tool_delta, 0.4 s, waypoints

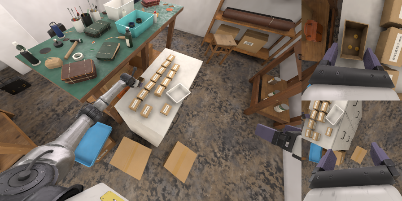R 415 340 78, -5 75 65, 100 8 -1, 94. L -118 684 567, 30 82 49, 86 0 -52, 70. Base. Head 26 60. Camera 720, 0 87 50, 100 0 0

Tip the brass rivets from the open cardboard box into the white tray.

R500500500 L496499505500500500500 B500500500
